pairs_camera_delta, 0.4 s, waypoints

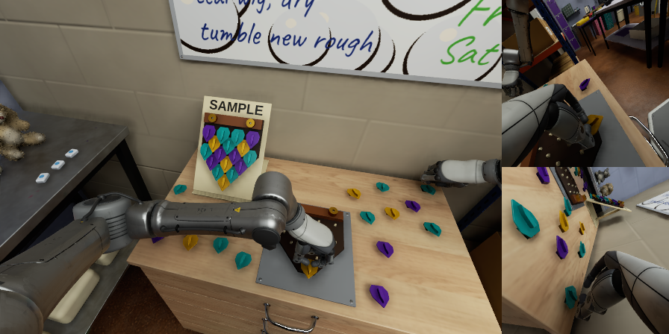R 586 52 794, 9 28 96, -96 -24 16, 5, tips 17 36 122, 18 66 124, 7 47 80, -11 44 71. L 145 237 603, -1 77 64, -98 -12 13, 0, tips 18 -41 122, 19 -59 123, 7 -49 67, -11 -47 60. Base. Camera 636, 0 -72 -69

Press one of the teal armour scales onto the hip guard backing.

R: position x=+5 y=+9 z=+7 rotation rx=+0.0 ry=-4.7 rz=-4.4 grip=+1 thumb thumb_x=+0 thumb_y=+0 thumb_z=+0 index index_x=+0 index_y=+0 index_z=+0 middle middle_x=+0 middle_y=+0 middle_z=+0 ring ring_x=+0 ring_y=+0 ring_z=+0 | L: position x=-3 y=+6 z=+6 rotation rx=-0.9 ry=-1.0 rz=-0.9 thumb thumb_x=+2 thumb_y=-24 thumb_z=-12 index index_x=+5 index_y=+22 index_z=-14 middle middle_x=+0 middle_y=+0 middle_z=+0 ring ring_x=+0 ring_y=+0 ring_z=+0 | base forward=+0 left=+0 turn_left=+0.0
